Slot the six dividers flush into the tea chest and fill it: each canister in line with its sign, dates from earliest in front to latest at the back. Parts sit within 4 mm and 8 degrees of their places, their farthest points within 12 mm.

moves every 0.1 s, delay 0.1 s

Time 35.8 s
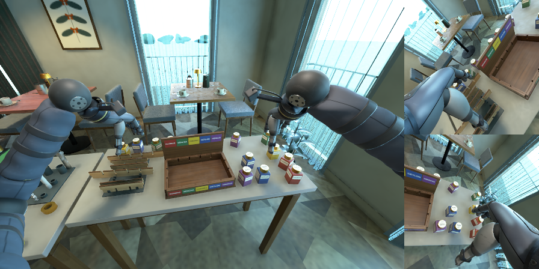C533 R556572352500600500528500596096t515488623i521606624m504606625r487607622l472604602e608554282 L438577358500600500473500404096t515512623i521394624m504394625r487393622l472396602e386583298 E516533

hold
B504500500
B516500500
B531500500
B544500500
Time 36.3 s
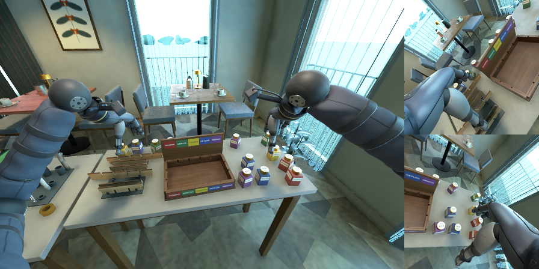C533 R556571353500600501528499596096t515488623i521606624m504606625r487607622l472604602e609555284 L439577358500600501473501404096t515512623i521394624m504394625r487393622l472396602e386583300 E516533

B553500500
B557500500
B555500500
B549500500
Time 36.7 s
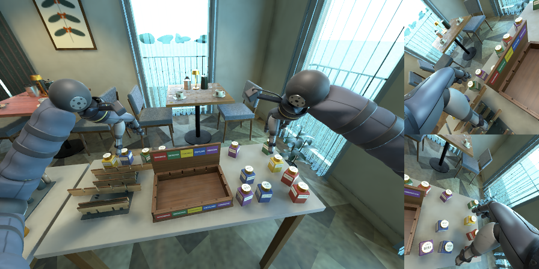C533 R556572352500600500528500596096t515488623i521606624m504606625r487607622l472604602e608554281 L438578358500600500473500404096t515512623i521394624m504394625r487393622l472396602e385583297 E516533

B539500501
B526500501
hold
B501500508
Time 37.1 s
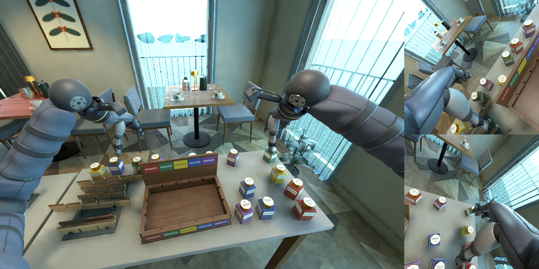C533 R556572352500600499528501596096t515488623i521606624m504606625r487607622l472604602e607554280 L438578357499600500473499404096t515512623i521394624m504394625r487393622l472396602e385583296 E516533

B499500522
B500500539
R498501503 L498502502 B500500552
B500500562
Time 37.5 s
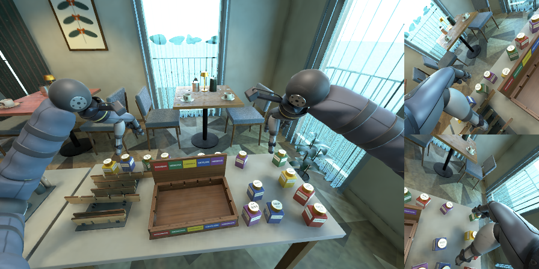C533 R556571352500600500528500596096t515488623i521606624m504606625r487607622l472604602e609554280 L438577358499600500473500404096t515512623i521394624m504394625r487393622l472396602e387583300 E516533

R498500500 L498500499 B500500568
R498498498 B500500570
B500500568
R501500500 B500500562
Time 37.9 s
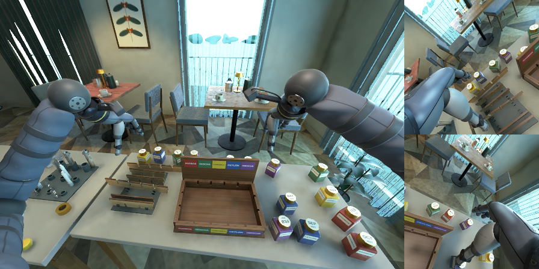C533 R556571352500600500527500596096t515488623i521606624m504606625r487607622l472604602e608554282 L438577358500600500473500404096t515512623i521394624m504394625r487393622l472396602e385583298 E516533

B500500552
B500500540
R502500499 B500500526
L502499500 B500500511
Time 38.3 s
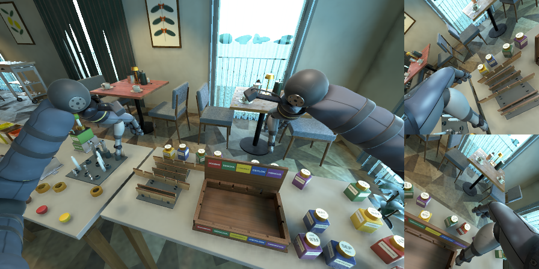C533 R556572352500600500528500596096t515488623i521606624m504606625r487607622l472604602e609554281 L438578358500600500473500404096t515512623i521394624m504394625r487393622l472396602e386583298 E516533

R503500499 L503499501
hold
hold
hold
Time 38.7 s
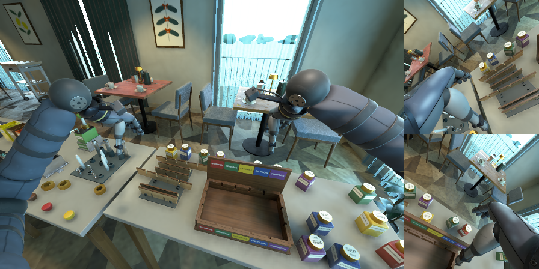C533 R556572352500600500528500596096t515488623i521606624m504606625r487607622l472604602e608554282 L438577358500600500473500404096t515512623i521394624m504394625r487393622l472396602e385583298 E516533

hold
E492507
E469526
E442549
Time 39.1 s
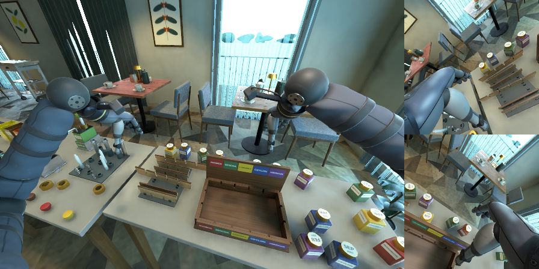C535 R552571354500600500524500597096t515488623i521606624m504606625r487607622l472604602e606554286 L434577356500600500476500403096t515512623i521394624m504394625r487393622l472396602e383582294 E513535

E425564
E429560
E453540
hold
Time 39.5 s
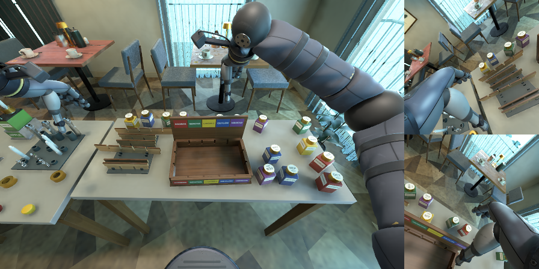C549 R514566366500600500495500600096t515488623i521606624m504606625r487607622l472604602e585549316 L400572334500600500505500400096t515512623i521394624m504394625r487393622l472396602e370577260 E497549

hold
hold
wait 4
Lr500503501
Li501500500m501500500r500525500l501510505
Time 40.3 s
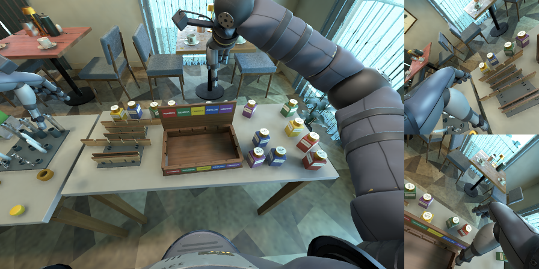C550 R510565367500600500492500600096t515488623i521606624m504606625r487607622l472604602e583548319 L397571331500600500508500400096t515512623i521394624m504394625r487393622l472396602e369577257 E495551

Li502500500m502500500r501555484l504540505
Li502500500r502559458l507562483
Lr502538446l506552457
Lr502513462l503524456
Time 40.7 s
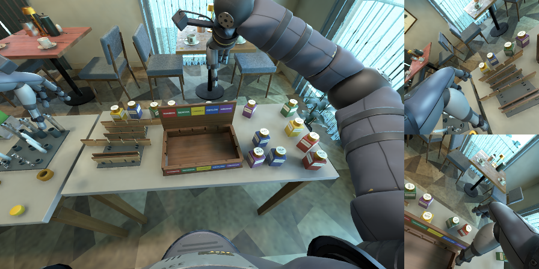C550 R510565367500600500492500600096t515488623i521606624m504606625r487607622l472604602e583548319 L397571331500600500508500400096t515512623i523395624m506394625r489455593l477450598e369577257 E495551

Ll500502473
Lr500499497l500500493
Lr500500499l501500498
Rr500498500 Lr500500499l501500498
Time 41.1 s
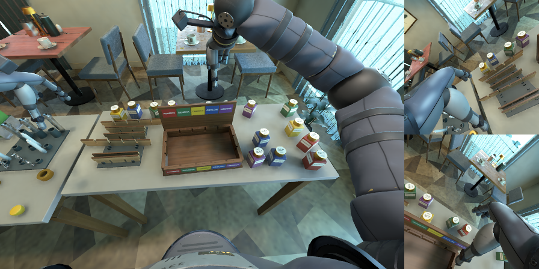C550 R510565367500600500492500600096t515488623i521606624m504606625r487607622l472604602e583548319 L397571331500600500508500400096t515512623i523394624m506394625r490460567l479462562e369577257 E495551

Ri501500500m501500500r500475500l501490505 Lr500500499l501500498
Ri502500500m502500500r501445484l504460505 Ll500500499
Ri502500500r502441459l507438483
Rr502462446l506448457
Rr502487462l503476456
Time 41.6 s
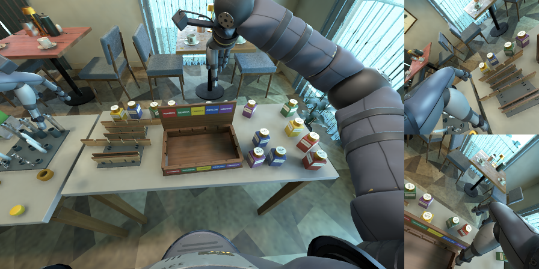C550 R510565367500600500492500600096t515488623i523605624m506606625r488553605l476563606e583548319 L397571331500600500508500400096t515512623i523394624m506394625r490460566l479461560e369577257 E495551

Rl500498473
Rr500500496l500500493
R502500499t500501500m500499500l501500498 L501500501t500495501i501508501m500505500
R508501496500498500500l501500498 L502502504t500488501i501515501m500512500e499499500
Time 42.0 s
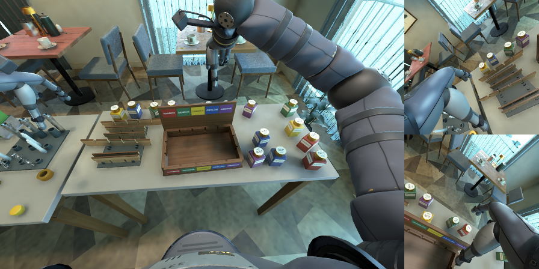C550 R510565367500600500492500600096t515488623i523606624m506606625r490540567l478538562e583548319 L397571331500600500508500400096t515512623i523395624m506394625r490460566l479461560e369577257 E495551

R516503492500496500500l501500498 L503504506501500500500i500514501m500512500e499497499
R526507487500495500500l500500499 L504505507t500487500i500511500m500512500e499497499
R535512483500495500500l500500499 L506506509501500500500t500487500i500511500m500512500e499497500
R540517481500495500500 L507509512502500500500t500486500i500511500m500512500e502503503
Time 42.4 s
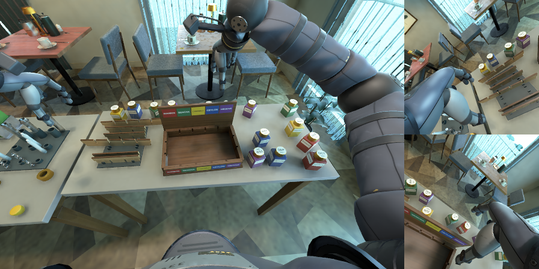C550 R516567364500600500488500599096t515489623i523606624m506606625r490540566l479539560e591550316 L399573334500600501508501400076t515499624i524411626m506407625r490460566l479461560e369576257 E495551

R542519480500495500500 L507512514t500487500i500511500m500512500
R542520479499495500500 L507515516501500500500t500489500i500512500m500512500
R541521479499495500500 L507516516502500500500t500490500i500513500m501512500
R541521479500495500500 L508517516t500491500i500512500m501512500
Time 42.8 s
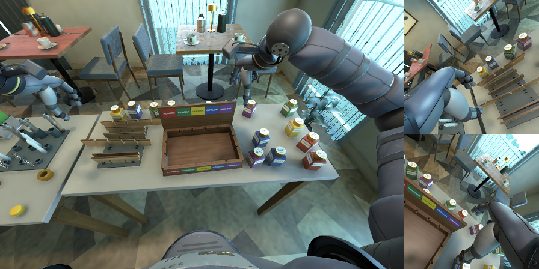C550 R534575355500600500480500598096t515489623i523606624m506606625r490540566l479539559e609557304 L401578340500600503508503400045t515483624i524425626m506422625r490460566l479461560e370579259 E495551

R541522479500495500500 L508518517t500491500i500506500m500510500
R541522480499495500500 L508518517501500500500t500492500i500503500m500505500
R540522480499495500500 L509518517502500500500t500497500m500503500
R538522481500495500500 L508518517i500502500
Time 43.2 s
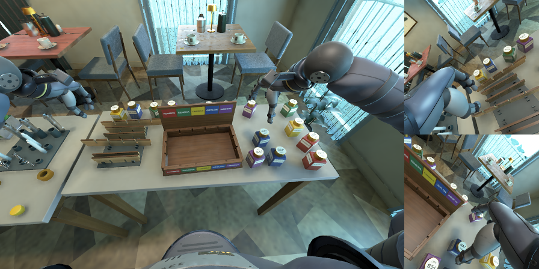C550 R554586344500600500472500596096t515489623i523606624m506606625r490540566l479539559e629559277 L405587348500600504507505400021t515471624i524436626m506435625r490460566l479461560e374584264 E495551

R533521483500495500500 L508518517t500495499i499504499m500504499r500500499l500499499
R524517488500496500500 L508518518502500501500t500500499i500501500m500501500r500499500e513515510
R515513493500497500500 L507519518t500499500i500499500r500500501e513516509
R507507497499498500500 L507520517r500500501
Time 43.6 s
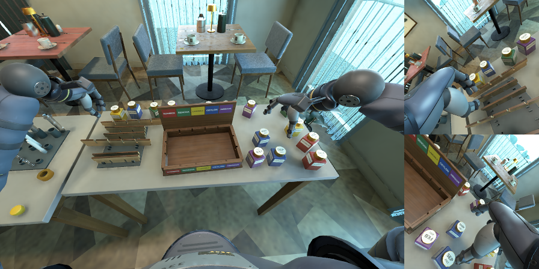C550 R566594338500600501466499594096t515489623i523606624m506606625r490540566l479539559e635556263 L408594355499600506507506400016t515469624i523439625m507438625r490460566l479461559e378588267 E495551

L508519517501500500500m500499500
R500499500500500500500 L508518517
L508519517502500500500
R500500500 L508518517
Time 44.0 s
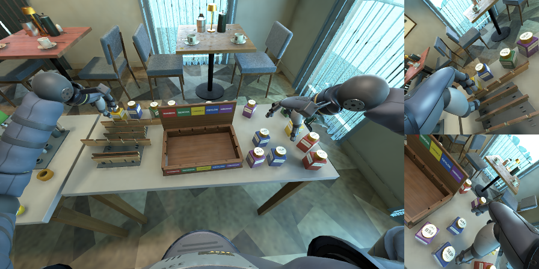C550 R568595337500600500464500593096t515489623i523606624m506606625r490540566l479539559e636555260 L412602363499600507507507401018t515470624i524437626m507437625r490460567l479461559e383593271 E495551

L508519516
L507518515501499500500
L506518514502499500500
L506517514502500500500
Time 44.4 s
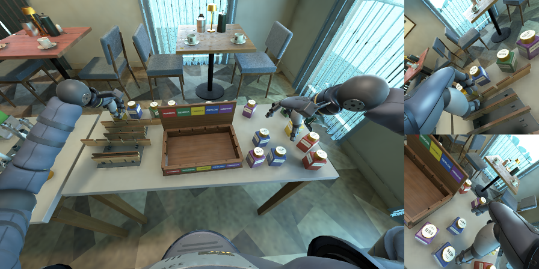C550 R568595337500600500464500593096t515489623i523606624m506605625r490540566l479539559e636555260 L415610370499600509508509401018t515470624i524437626m507437625r490460567l479461559e387596274 E495551

L506516513
L505513510501500500500
L503510507
L503509505502500500500
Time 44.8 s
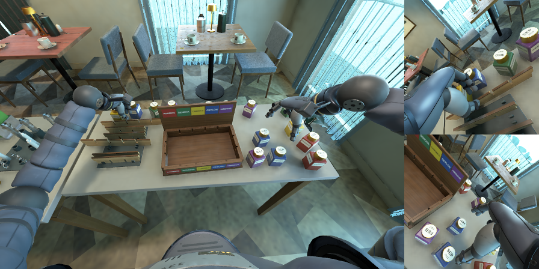C550 R568595337500600500464500593096t515489623i523606624m506606625r490540566l479539559e636555260 L418618376499599511508511401018t515470624i524437626m507437625r490460567l479461559e392599276 E495551

L502508504
L501505502
hold
hold
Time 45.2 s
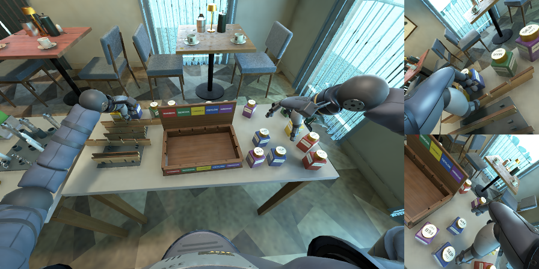C550 R568595337500600500464500593096t515489623i523606624m506606625r490540566l479539559e636555261 L419620377499599512508512401018t515470624i524437626m507437625r490460567l479461559e393600276 E495551

hold
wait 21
L499507500
L499515500
L500518500
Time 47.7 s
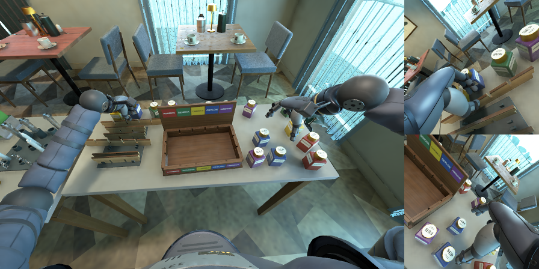C550 R568595337500600500464500593096t515489623i523606624m506606625r490540566l479539559e636555261 L419622377499599512508512401018t515470624i524437626m507437625r490460567l479461559e393601275 E495551

L500516500t500496500i500505500m500504500
L500510500i500506500m500505500
L500505500t500496500i500506500m500505500
L500502500t500496500i500506500m500505500
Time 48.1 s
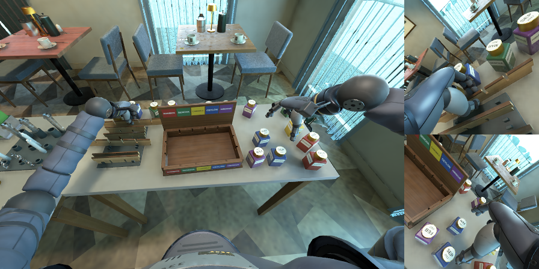C550 R568595337500600500464500593096t515489623i523606624m506606625r490540566l479539559e636555261 L419628378499599512508512401011t515467624i524441626m507440625r490460567l479461559e394603274 E495551

Lt500496500i500506500m500505500
Lt500496500i500506500m500505500
Lt500498500i500502499m500506500
Lt500496499i499503498m500501499r500500499
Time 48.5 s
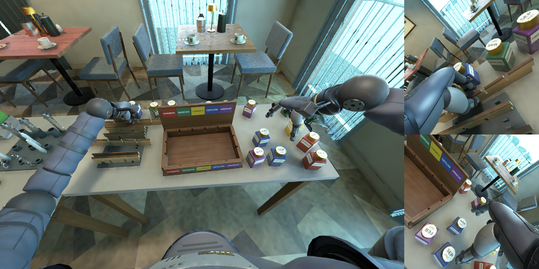C550 R568595337500600500464500593096t515489623i523606624m506605625r490540566l479539559e636555261 L419628378499599512508512401003t515464625i524446626m507445626r490460567l479461559e394603274 E495551

Li499503498r500500497l500500498
hold
Li500500499r500500497l500500497
Lt501495498i500500499r500500497
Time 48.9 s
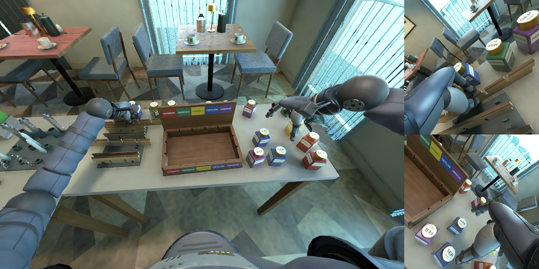C550 R568595337500600500464500593096t515489623i523606624m506606625r490540566l479539559e636555261 L419628378499599512508512401003t515465625i524449626m507446625r490460564l478461557e394603274 E495551

hold
hold
L500499500
L500491500i500500499r500499499l501499499
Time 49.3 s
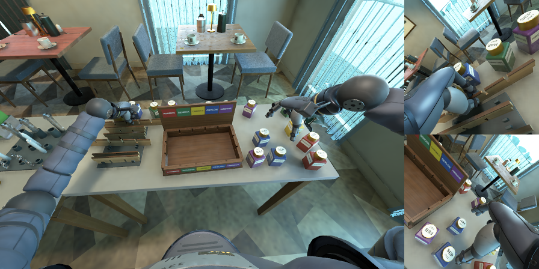C550 R568595337500600500464500593096t515489623i523606624m506606625r490540566l479539559e636555261 L419628378499599512508512401003t515465624i524449626m507446625r490460561l478461556e394603274 E495551

L500480500
L500467500
L502458499i500498500m499502499
L507453497
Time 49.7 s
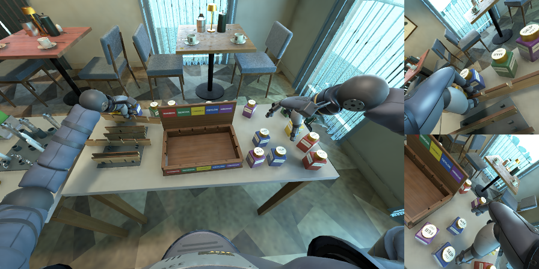C550 R568595337500600500464500593096t515489623i523606624m506606625r490540566l479539559e636555261 L419616377499599512508512401003t514465624i523450626m507445625r490459561l479460555e393599277 E495551

L512451495501500500500
L521452492502500500500
L528456489
L534462487501499501500
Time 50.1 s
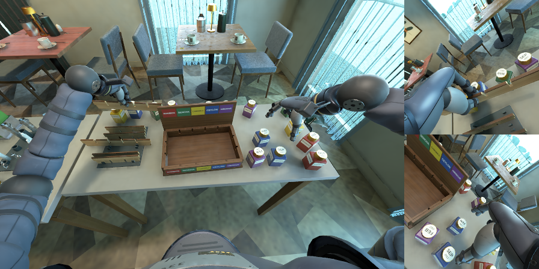C550 R568595337500600500464500593096t515489623i523606624m506606625r490540566l479539559e636555261 L426597375499599515508515401003t514465624i523449626m506446625r490459561l479460555e393594282 E495551

L539467485501499501500e512489519
L543473484502500500500
L545478482
L547484481501500500500
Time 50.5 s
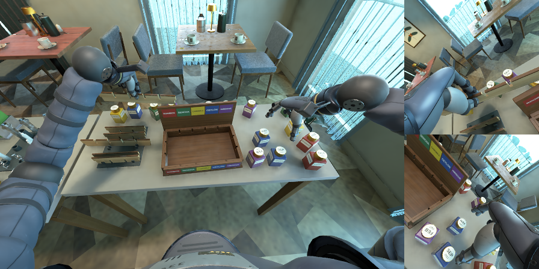C550 R568595337500600500464500593096t515489623i523606624m506606625r490540566l479539559e636555261 L445583367498598517509517402003t514465624i523449626m506446625r490459561l479460555e401590293 E495551

L549488481502499500500
L550495481
L550500481502500500500
L549506481
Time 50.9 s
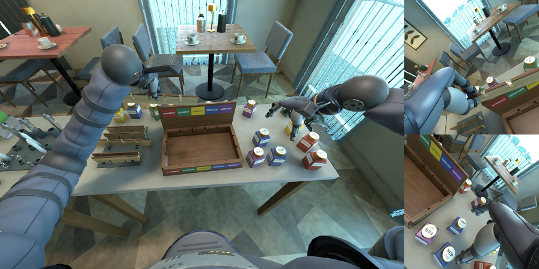C550 R568595337500600500464500593096t515489623i523606624m506605625r490540566l479539559e636555261 L467580359498598520510520403003t514465624i523449626m506446625r490459561l479460555e414590300 E495551

L548511481501500500500
L547518482502500500500e524502507
L544525483e513494507
L538532485501500500500e505491506
